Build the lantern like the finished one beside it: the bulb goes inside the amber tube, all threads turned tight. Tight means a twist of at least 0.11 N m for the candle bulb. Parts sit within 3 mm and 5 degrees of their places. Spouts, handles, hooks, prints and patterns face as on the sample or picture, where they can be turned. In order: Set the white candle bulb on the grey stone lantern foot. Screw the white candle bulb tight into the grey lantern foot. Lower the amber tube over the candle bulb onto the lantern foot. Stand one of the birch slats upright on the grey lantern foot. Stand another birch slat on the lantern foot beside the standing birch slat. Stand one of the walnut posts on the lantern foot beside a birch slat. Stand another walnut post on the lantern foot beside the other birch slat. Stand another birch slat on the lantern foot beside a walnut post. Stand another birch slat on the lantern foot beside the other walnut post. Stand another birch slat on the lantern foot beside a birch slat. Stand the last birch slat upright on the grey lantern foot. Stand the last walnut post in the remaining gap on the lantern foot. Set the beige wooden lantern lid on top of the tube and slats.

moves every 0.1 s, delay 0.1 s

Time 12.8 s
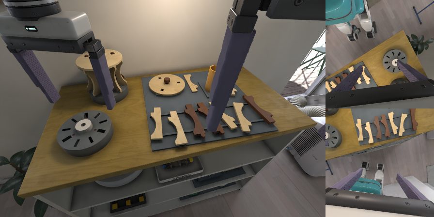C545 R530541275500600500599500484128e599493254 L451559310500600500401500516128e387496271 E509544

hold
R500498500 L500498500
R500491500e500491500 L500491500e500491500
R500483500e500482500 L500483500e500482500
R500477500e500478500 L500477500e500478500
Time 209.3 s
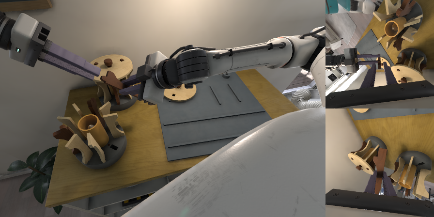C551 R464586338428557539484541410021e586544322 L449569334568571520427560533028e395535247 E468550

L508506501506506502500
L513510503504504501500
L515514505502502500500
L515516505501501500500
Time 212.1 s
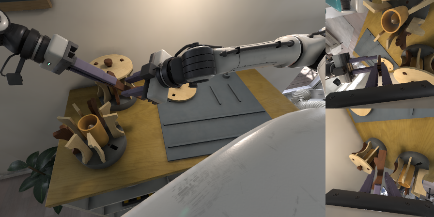C551 R468584338430559539482538409037e591541320 L459578336568571520429556543012e397539249 E468550

R519512518487508496500 L500491491506509508500
R520516522486509495500 L501488489507511509500
R521517523485510494500 L502486486507513510500
R524519527485512492500 L503482482506515510500
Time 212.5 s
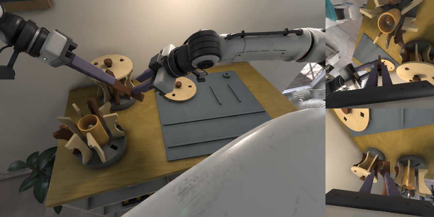C551 R476589345437570533474521406037e594540318 L458575333559578521427539557012e396533247 E468550

R520518526487512493515 L507482481505518507500
R520519525487513492500 L502485485505517508500
R521517523487513492500 L501486486506515510500
R522515523488513493500 L501485486506515510500
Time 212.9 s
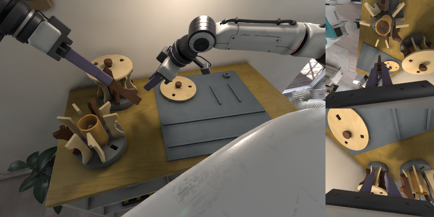C551 R486596356451583526458504409052e592540320 L459567325551585515439523576012e397527248 E468550

R522515522489513493500 L501485486505515510500e504481499
R521515522489514492500e489496507 L501486486505515510500
R521515523489514492500e486497508 L501486486505516510500
R521514523490514492500 L501488486504516509500
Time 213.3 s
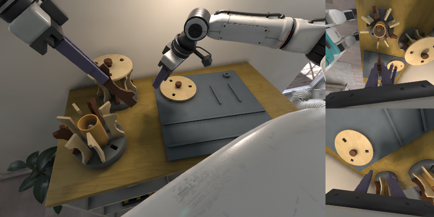C551 R496603366465592519440494420052e587539323 L459561319540591512456508590012e398520247 E468550

R522515522491514491500 L501490487503516509500
R522514522492514491500 L501493487503516509500
R521514523492514491500 L501496487503516509500
R521514523492514490500 L501499486502516509500
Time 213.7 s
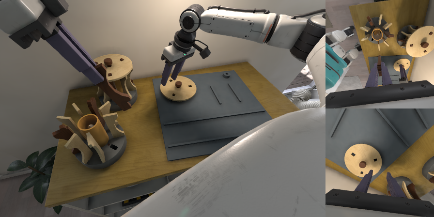C551 R505609376481598511424492436052e579540326 L460557313530595508480498598012e401515248 E468550

R521514522493514490500 L501501486502516509500
R519512519495513491500 L501501486501517509500
R516510516496511493500 L500502487501517509500
R511506512498508495500 L499508488500517509500e503495500
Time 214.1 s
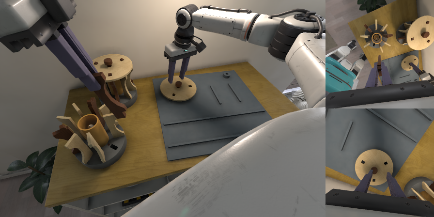C551 R514615385495600502411497454052e568541330 L460557307518598505506494600012e403513249 E468550

R506503507499504497500 L497515488500517508500
R502501503500502498500 L495522491499516508500
L492530495499515507500
L491535499499513506500
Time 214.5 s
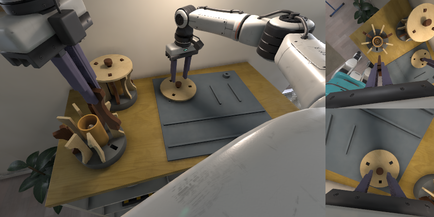C551 R516617387500600500409500459052e565542330 L459565303506600502532497595012e403515250 E468550

L490536501499509504500
L492533502499505502500
L493528503500502501500e496511500
L495519503
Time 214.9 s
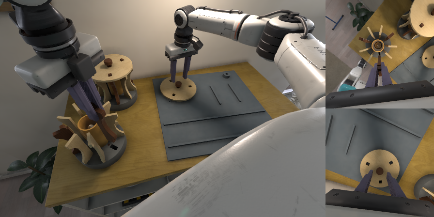C551 R516617387500600501409500459052e565541330 L455580303501600500543500590012e401522250 E468550

L497511502500500500500
L498505501
hold
hold
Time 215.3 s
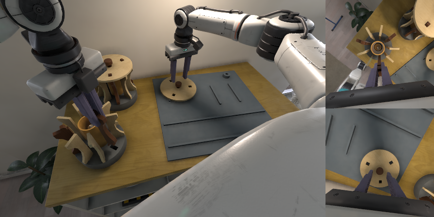C551 R516617387500600501409500459052e565541330 L453585304500600500543500590012e401524250 E468550

hold
hold
R500502500 L500506499
R500503500 L501511499
R500505500 L501514500
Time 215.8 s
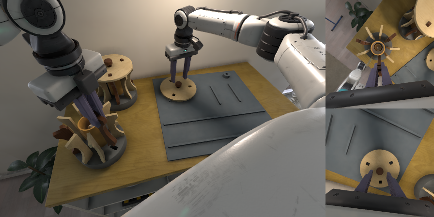C551 R516617387500600501409500459052e565542330 L453587304500600500543500590012e401525251 E468550

R500506500 L500515500
R500508500 L500513500
R500510500 L500511500
R500511500 L500510500
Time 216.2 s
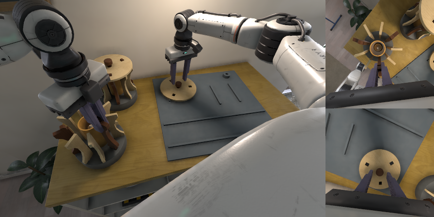C551 R516621387500600501409500459052e565543330 L454593304500600500543500590012e400528251 E468550

R500511500 L500509500
R500511500499499500500 L500511500
R500511500 L500513500
R500508501500500500500 L500513500
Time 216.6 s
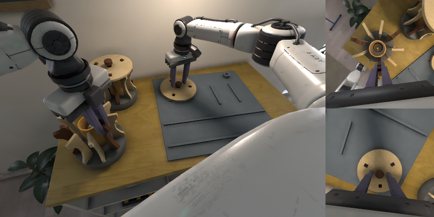C551 R516626387500600500409500458052e563546330 L453596304500600500543500590012e400530251 E468550

R500506500e500498500 L500513500
R500503500 L500513500
L500512500
L500511500
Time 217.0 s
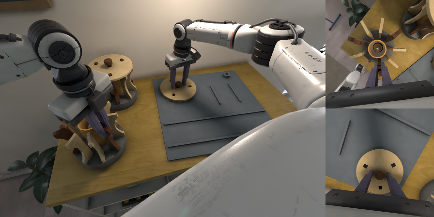C551 R516627387500600500409500459052e563545331 L453599304500600500543500590012e400532251 E468550

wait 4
R500501501
hold
hold
R499501501 L500506500e499499499
R499501501500500500460 L500503500500500500516
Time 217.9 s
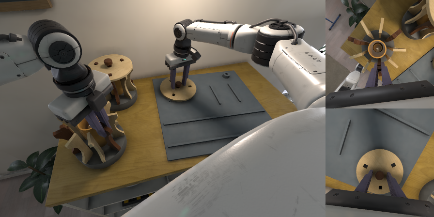C551 R516627387500600500409500459052e563545330 L453599304500600500543500590012e400531251 E468550

R500500501500500500460 L500502500
R500500501500500500460
hold
R500500500500500500469
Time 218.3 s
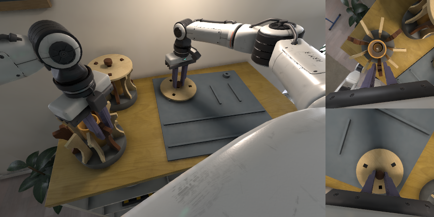C551 R516627387500600500409500459030e563545330 L454599304500600500543500590028e400531251 E468550

hold
R497500499 L500499500
R499495500 L499494500
R500488500 L499488500
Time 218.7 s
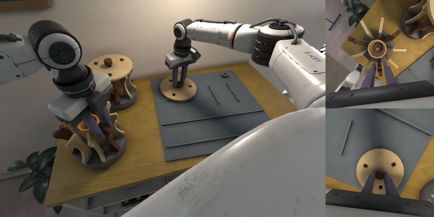C551 R516626387500600500409500459030e563545330 L453598304500600500543500590028e400530251 E468550

R501476500 L499478499
R500466500 L497471497
R499456499 L490472493
R497451497500501500500 L482476489
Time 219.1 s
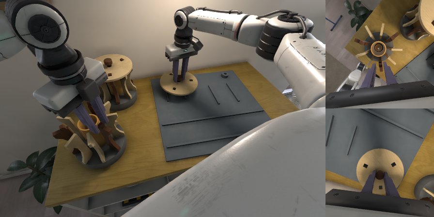C551 R516612387500600500409500459030e565539330 L451587302500600500543500590028e398525249 E468550

R491449491500502500500e501478500 L472484483e479490478
R484450484500503500500e500477499 L464491478
R476456476500505500500 L459495475
R470465470499506500500 L459495474
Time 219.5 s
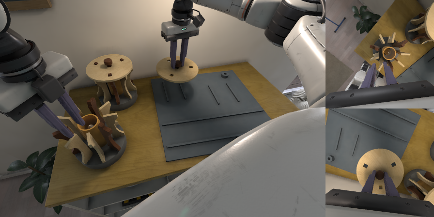C551 R509591381500600501407500463030e565531330 L436582294500600500543500590028e387523237 E468550

R467475466499506500500 L458495474
R465482465499506500500 L457495474499500500500
R464486464500507500500e485491501 L457495474
R464487464500507500500e482491501 L457495474
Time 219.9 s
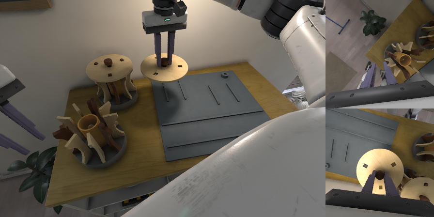C551 R494582365500600501404500473030e560527330 L417580282501600500543500590028e377525219 E468550

R464488464500507500500e481492500 L457494474
R464488464499507501500e478492500 L457494474
R465489465499507500500e475492499 L457495474
R465490465500507500500e473491498 L459495476
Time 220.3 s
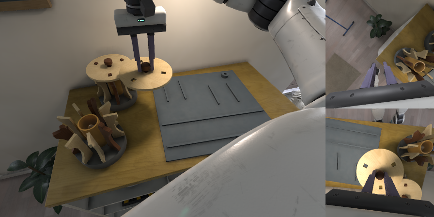C551 R478577349500600500401500484030e550523330 L398577270501600500543500590028e372526202 E468550

R464492465500507500500 L465496479
R464495464499507500500 L473497484
R465498464500507501500 L483498490
R465499465500507501500 L491499495
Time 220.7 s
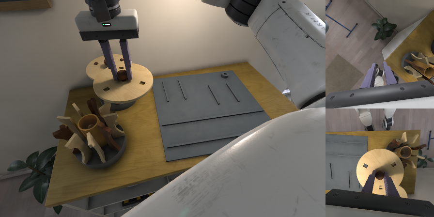C551 R463575333500600501400500495030e536521329 L386576263501600500543500590028e371528192 E468550

R465499465500507500500e467494490
R465500465500507500500e466494488
R466502466500506501500e468498488
R470505470500505501500e471500488
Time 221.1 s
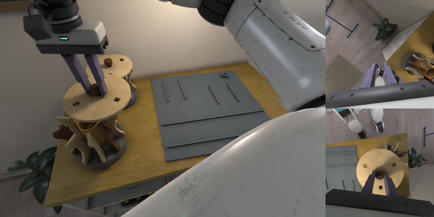C551 R447575318500600501400500505030e521519324 L385576263501600500543500590028e371528192 E468550

R477511477500505500500e478503490
R484516484e484506493
R492514492499501501500 L500500500
R498509497
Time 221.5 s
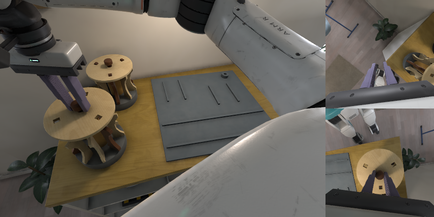C551 R439581311500600500400500510030e514521321 L385576263501600499543500590028e371528192 E468550

R500504500
hold
hold
hold
hold
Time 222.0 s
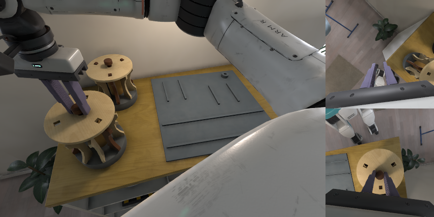C551 R439582310499600500400500510030e514522321 L385576263501600500543500590028e371528192 E468550

hold
hold
R500499499
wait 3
R500500500500501499500
R500502501500502498500
R501504502500501498500
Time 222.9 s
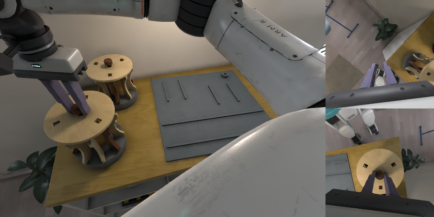C551 R439582310500600500401500511030e513522320 L385576263500600500543500590028e371528192 E468550

R501505502
R500504501
R500504500
R500504500
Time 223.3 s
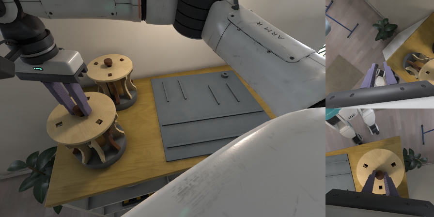C551 R439584311502600500401502511030e512523320 L385576263500600500543500590028e371528192 E468550

R500504500
R500504500
R500504500
R500505500499500500500
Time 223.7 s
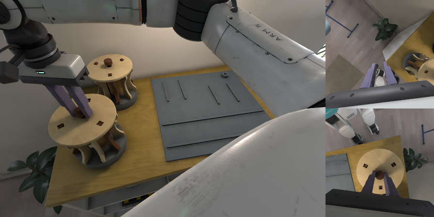C551 R439587311502600500401502511030e512524321 L385576263501600500543500590028e371528192 E468550

R500505500
R500504500
R500504500
R500504499
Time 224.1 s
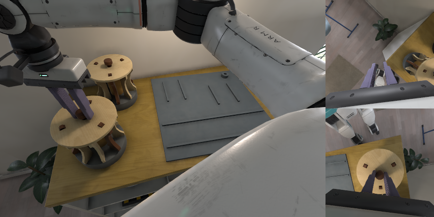C551 R439588311502600499401502511030e512525321 L385576263500600500543500590028e371528192 E468550

hold
R500504500500500500500
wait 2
R500502500
R500499500
hold
R500499500500500500522
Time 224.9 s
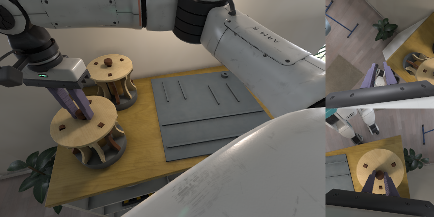C551 R439588311502600499401502512030e512525321 L385576263501600499543500590028e371528192 E468550

hold
hold
hold
hold
hold
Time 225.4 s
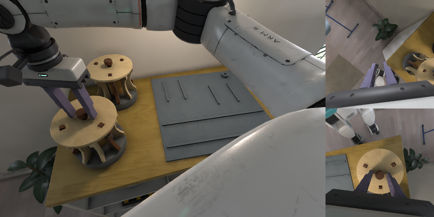C551 R439588311502600499401502512052e512525321 L385576263500600500543500590028e371528192 E468550

hold
R500496500
R500489500
R500479500
R500470500500500500538e498481495
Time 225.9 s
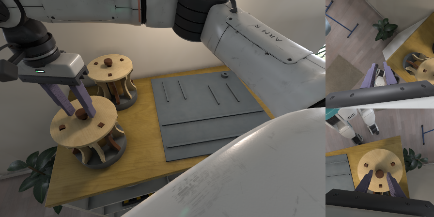C551 R439583311502600499401502512052e512523320 L385576263501600500543500590028e371528192 E468550

R499461500
R499457500
R499460499
R500466500
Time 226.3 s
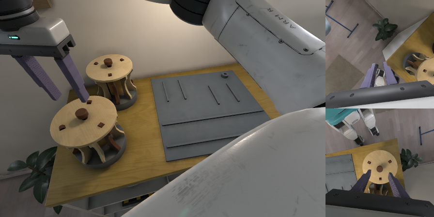C551 R439565311502600499401502512086e511514317 L385576263500600499543500590028e371528192 E468550

R500477500
R500487500
R500494500
hold
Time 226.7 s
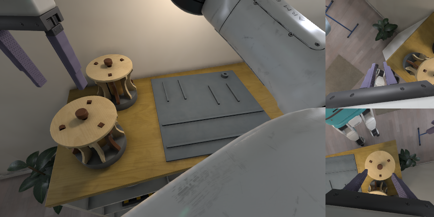C551 R439558311502600499401502512090e510511315 L385576263501600499543500590028e371528192 E468550

hold
hold
hold
hold
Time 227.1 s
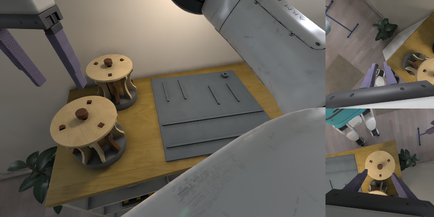C551 R439558311502600499401502512090e510511315 L385576263500600500543500590028e371528192 E468550

hold
hold
hold
hold
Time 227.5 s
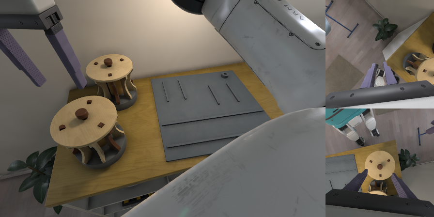C551 R439558311502600499401502512090e510511315 L385576263501600500543500590028e371528192 E468550

done
